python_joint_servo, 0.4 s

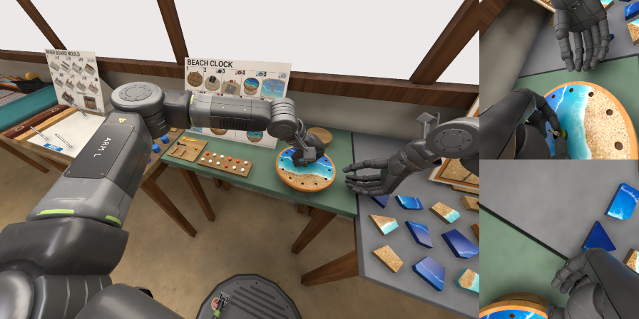R joints 86 48 -74 96 -87 82 -40, 538 -148 830, 6 83 -56, -4 -55 -83, 21, tips 15 29 124, 21 65 126, 4 65 126, -12 65 122, -27 67 109. L joints 106 26 -101 97 79 -47 25, 538 -18 829, 0 1 -100, -62 79 1, 4, tips 18 -33 106, 18 -60 108, 7 -45 63, -10 -43 56, -22 -42 51. Torso joints 175. Base. Camera 161 31 1252, 59 29 -76, 37 -93 -7
right.servo_j([1.507, 0.831, -1.286, 1.667, -1.510, 1.430, -0.692])
right.gripper.move(0.021)
right.move_thumb(0.015, 0.029, 0.124)
right.move_index(0.021, 0.065, 0.126)
right.move_middle(0.004, 0.065, 0.126)
right.move_ring(-0.012, 0.065, 0.122)
right.move_little(-0.027, 0.067, 0.109)
left.servo_j([1.844, 0.448, -1.757, 1.688, 1.374, -0.820, 0.440])
left.gripper.move(0.004)
left.move_thumb(0.018, -0.033, 0.106)
left.move_index(0.018, -0.060, 0.108)
left.move_middle(0.007, -0.045, 0.063)
left.move_ring(-0.010, -0.043, 0.056)
left.move_little(-0.022, -0.042, 0.051)
torso.move(0.175)
base.move(0.000, 0.000, 0.000)

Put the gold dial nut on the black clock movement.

right.servo_j([1.505, 0.831, -1.287, 1.666, -1.511, 1.428, -0.694])
left.servo_j([1.667, 0.387, -1.514, 1.393, 1.862, -1.050, -0.647])
left.gripper.move(0.001)
left.move_thumb(0.018, -0.039, 0.104)
left.move_index(0.020, -0.052, 0.104)
left.move_middle(0.007, -0.044, 0.063)
